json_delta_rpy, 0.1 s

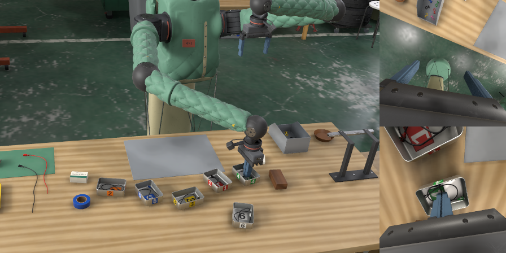R 1013 -141 18, 0 -1 -100, -100 -2 0, 2. L 630 46 343, 0 0 -100, 0 -100 0, 110. Camera 2277 -999 1123, -77 37 -52, 38 92 8

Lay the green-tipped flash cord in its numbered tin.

{"right": {"position": {"x": 0.1, "y": 0.6, "z": 0.2}, "rotation": {"roll": 0.4, "pitch": -0.3, "yaw": 12.0}, "grip": 0.04}}
